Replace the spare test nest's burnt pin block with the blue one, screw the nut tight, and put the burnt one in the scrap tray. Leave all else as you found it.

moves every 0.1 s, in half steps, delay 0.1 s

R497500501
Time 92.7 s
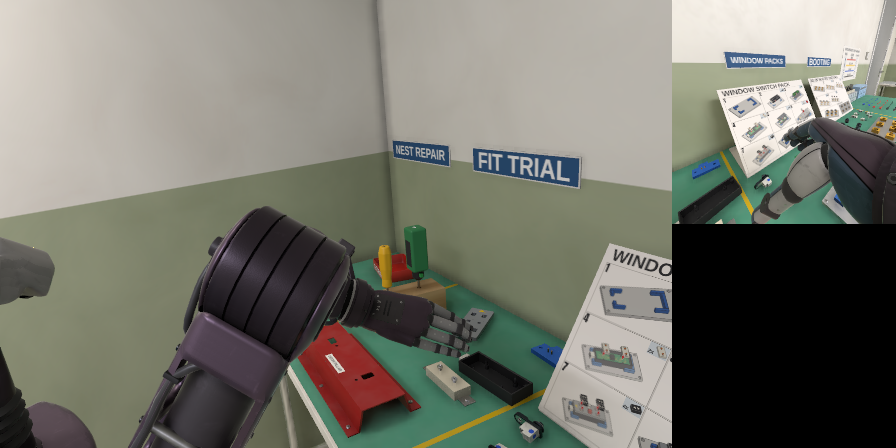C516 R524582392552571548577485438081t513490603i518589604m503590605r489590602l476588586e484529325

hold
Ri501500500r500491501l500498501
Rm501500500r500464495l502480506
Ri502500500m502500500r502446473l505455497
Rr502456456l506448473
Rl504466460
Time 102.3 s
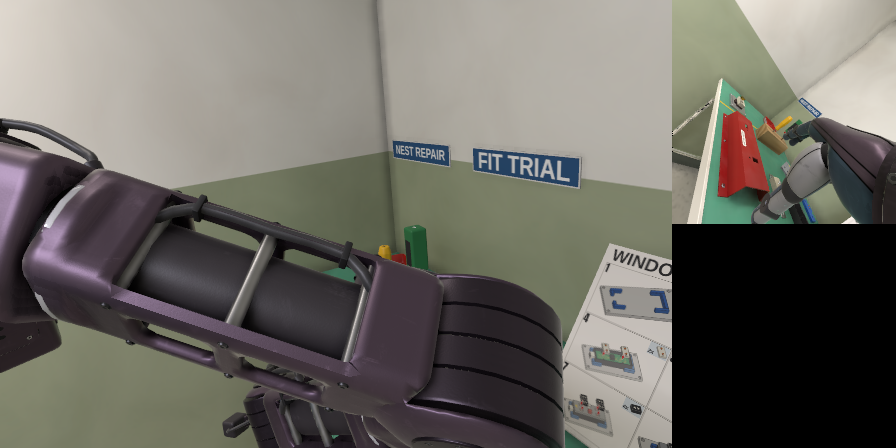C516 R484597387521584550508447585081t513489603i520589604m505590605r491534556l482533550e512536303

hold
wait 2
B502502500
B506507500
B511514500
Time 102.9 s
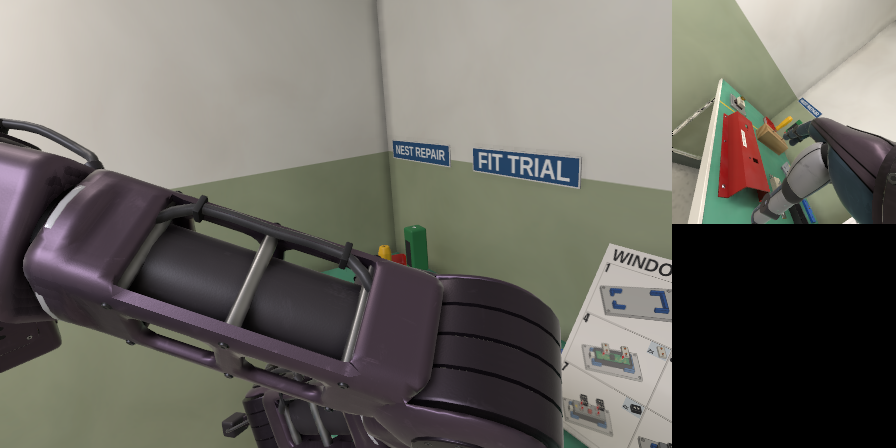C516 R484597387521584551507447585081t513489603i520589604m505590605r491534556l482533550e512536304

B517520500
B522525499
R500500504 B526531499
B530537500
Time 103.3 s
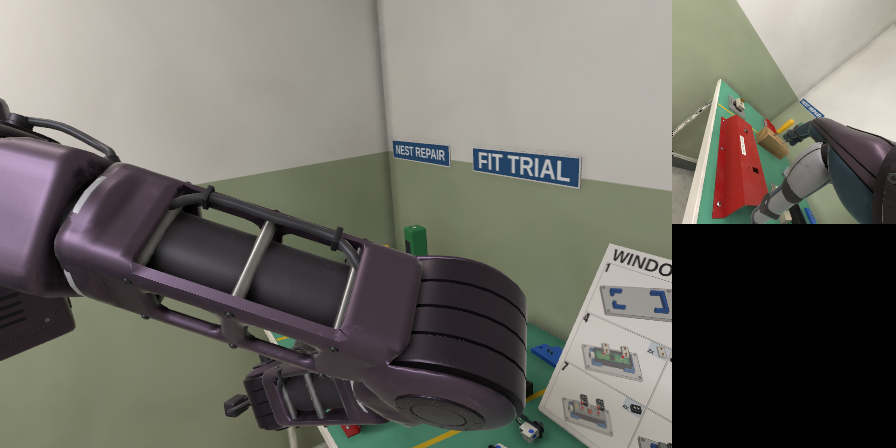C516 R482597397521584551507447585081t513489603i520589604m505590605r491534556l482533550e511537314

B534541500
B538545499
B540548499
B542550499
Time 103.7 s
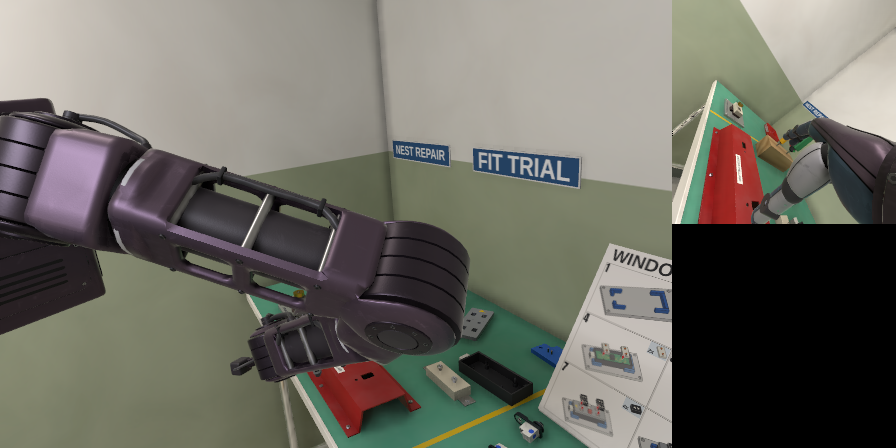C516 R480597419521584551508447585081t513489603i520589604m505590605r491534556l482533550e507536335

B545553499
B546555500
B546556500
B547557499
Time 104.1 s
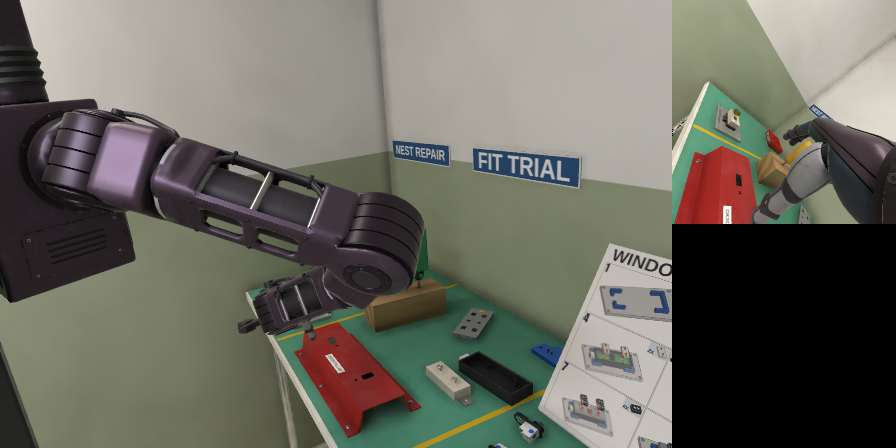C516 R476597448521584550508447585081t513489603i520589604m505590605r491534556l482533550e504536364

B546555499
B546554499
B543552499
B541550499
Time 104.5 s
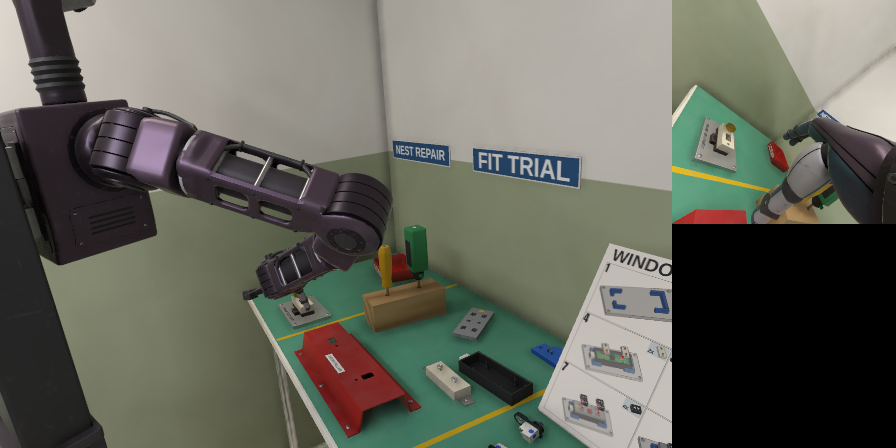C516 R472597479521584550508447585081t513489603i520589604m505590605r491534556l482533550e500536394

B539547500
B536542500
B531537500
B528533499
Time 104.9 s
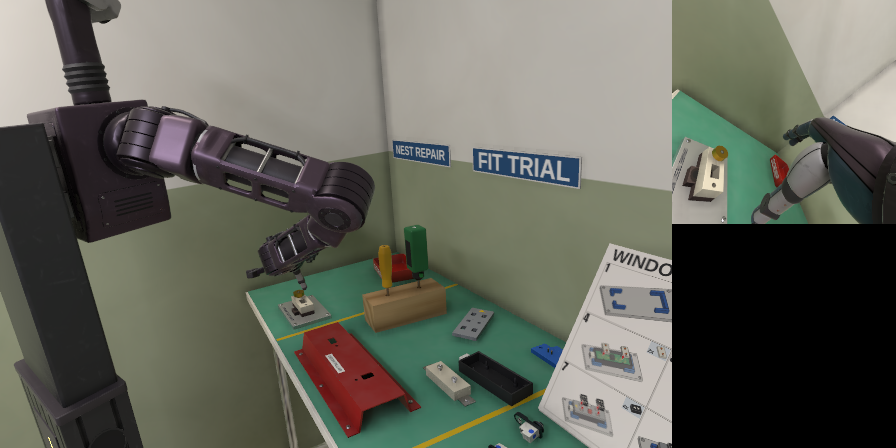C516 R469597505521584550508447585081t513489603i520589604m505590605r491534556l482533550e496536419

B523528499
B518521500
B513516500
B508510500
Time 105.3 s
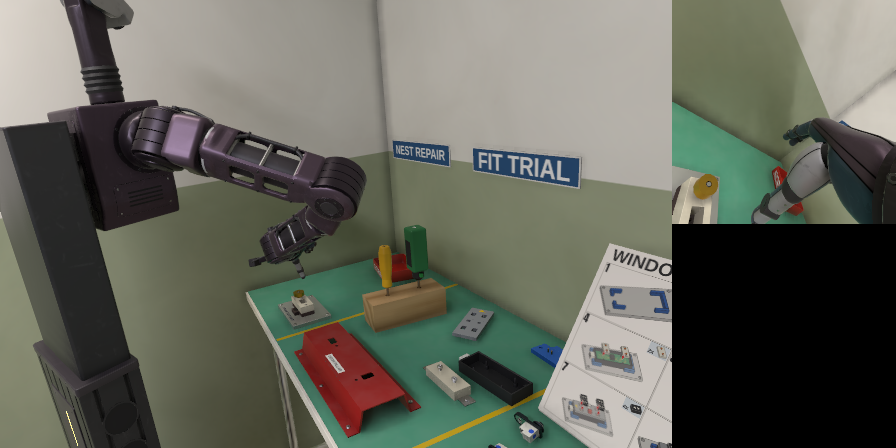C516 R467597520521584550508447585081t513489603i520589604m505590605r491534556l482533550e494536435

hold
hold
hold
hold
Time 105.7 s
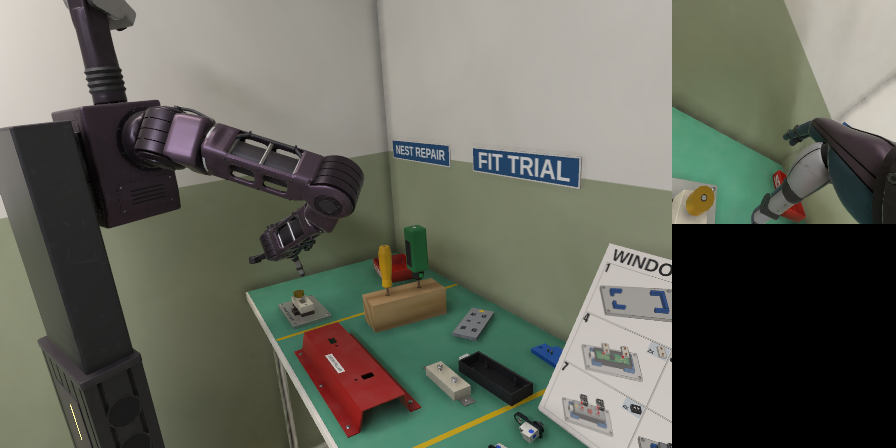C516 R467597523521584550508447585081t513489603i520589604m505590605r491534556l482533550e494536438

hold
hold
hold
hold
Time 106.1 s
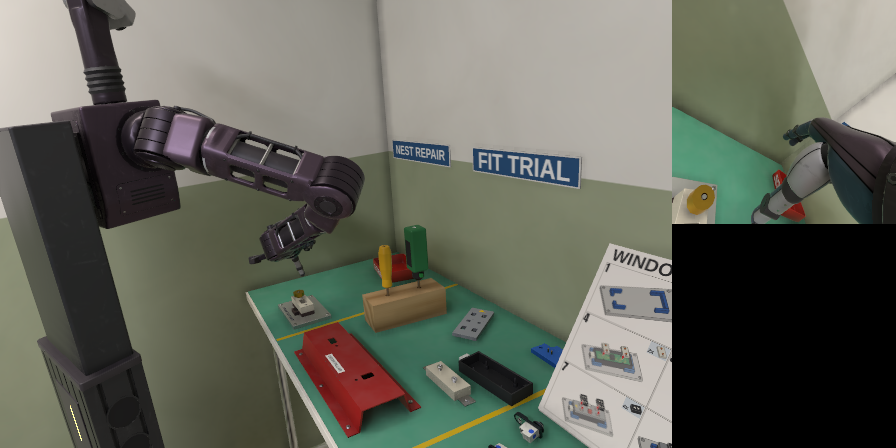C516 R467597523521584550508447585081t513489603i520589604m505590605r491534556l482533550e494536438

R496504502497504505500t500506501i500492501m500493500
R493508503492510509500t500512501i500485501m500488500
R491514506486516515500t500513501m500488500
R489520507481522519500t500512500i500491500m500488500
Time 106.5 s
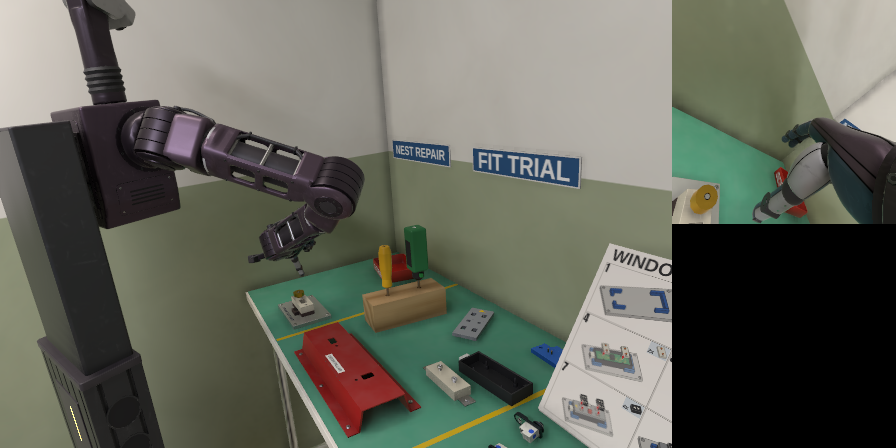C516 R467598523520586548512449585074t513495604i520581606m505583605r491534556l482533550e494537439

R486524508476526523500t500512501m500494500r500500499
R484526507473530524500t500504500m500496500
R486528508472532522500t501514499i500493500m500494499e498510553
R486528508472532522500t502526495i499486499m500487498r500500497l500500498e496510556
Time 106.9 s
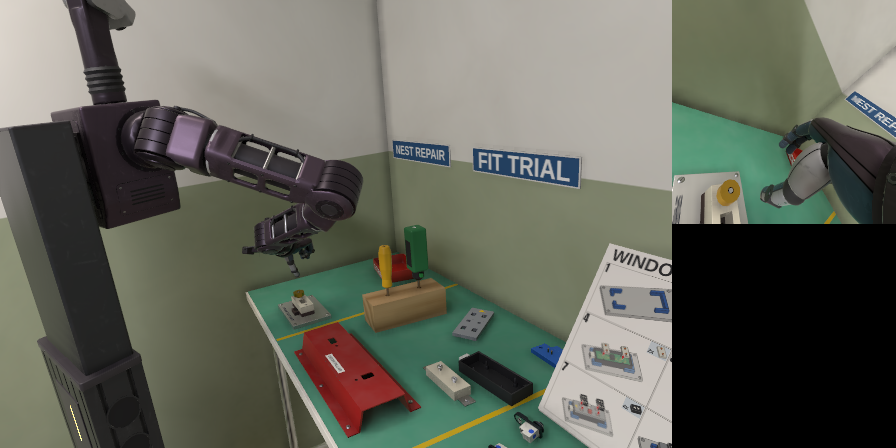C516 R464603524513594531534466588051t513509605i520572606m505573605r491534555l482533550e494540446

R485528509471534520500t500497500i500501500m500500501r500500501l501500500e493512557
R486530508471532517500m500504501r500500501e489516555
R489540507474528512500l500500501e486520548
R491548506480522509500e483524539
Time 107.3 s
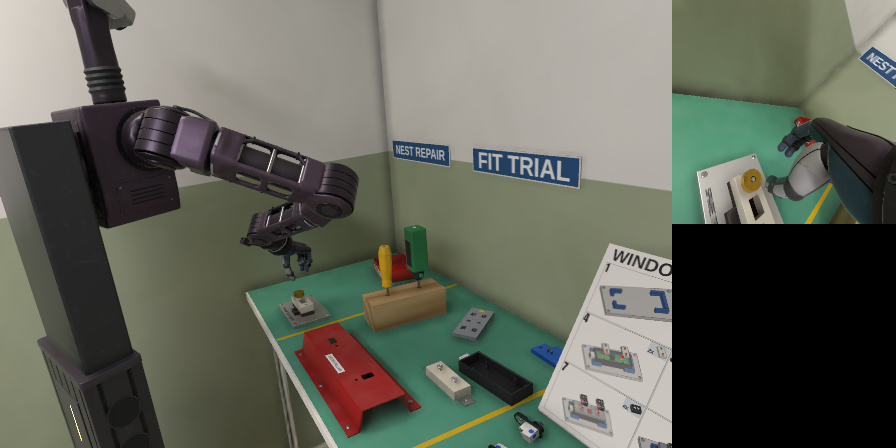C516 R461609524504599510557490581042t513515605i520569606m505569606r492534555l482533549e492542458

R493548503488512504500
R496540500
R498522499
R498508499500500500500
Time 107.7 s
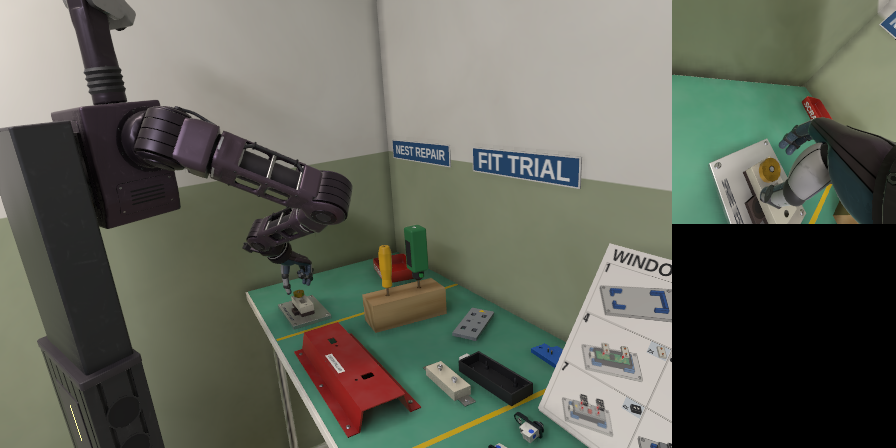C516 R460619525500600500565500576051t513507605i520572606m505571606r492534555l482533550e489547463

hold
hold
R499498502
R499500502t500512500i500489500m500488500
R498506503
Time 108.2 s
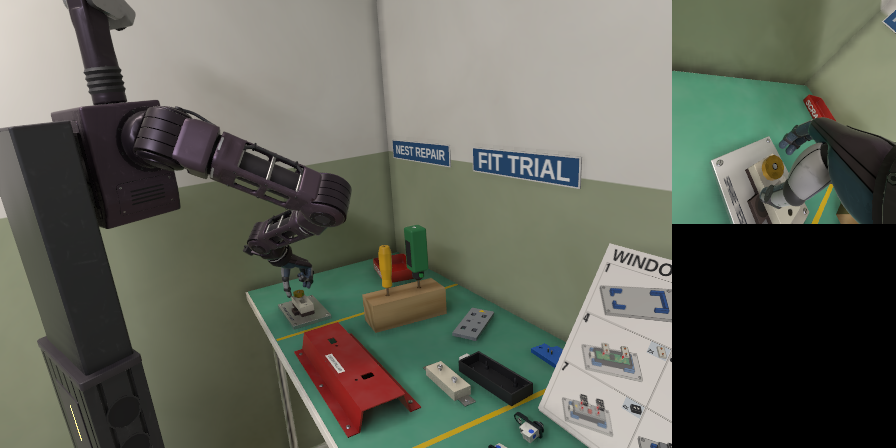C516 R460620525500600500565500576051t513508605i520571606m505571606r492534555l482533550e489547463

R498512503t500511500i500489500m500488500
R499514502t500511500i500488500m500489500
R497512501t500504500i500494500m500494500
R497508501t500499499i500493499m500499499
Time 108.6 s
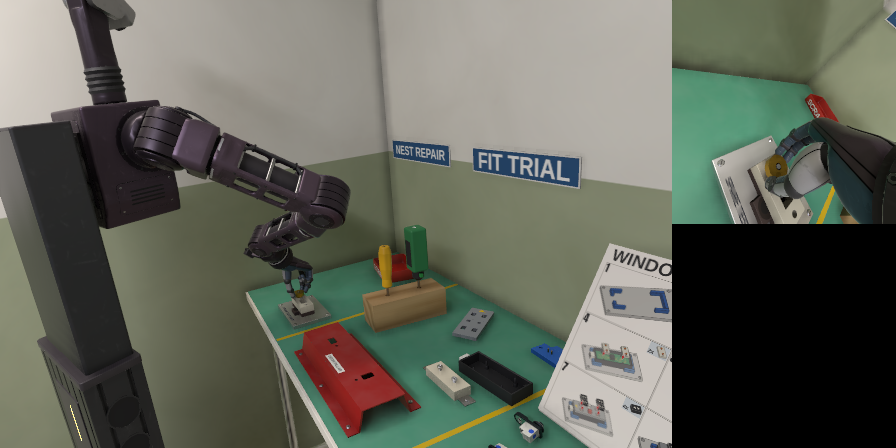C516 R460622525500600500565500576025t513519605i520557606m505557606r492534555l482533550e488548463

Rt500508498i499497499m500496498
R498504499t501516496i499494498m500493497r500500498l501500498
Rt501522494i499492497m500490497
Rt501520494r500500497
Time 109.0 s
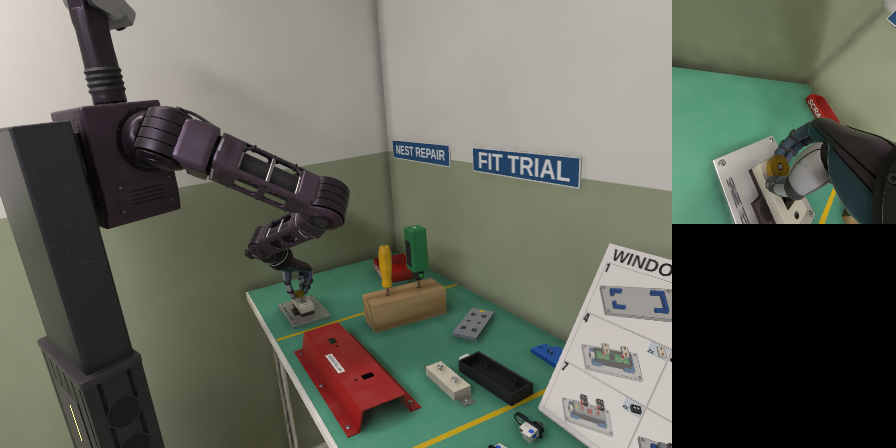C516 R460622525500600500565500576023t513520605i520556606m505556605r492534555l482533549e488549463

R498502499500486500500i499491497l501500498
R500502500500460500500m499490496r500500498e518472490
R500502500500428500500r500500498l500500498
R499502502500402500500
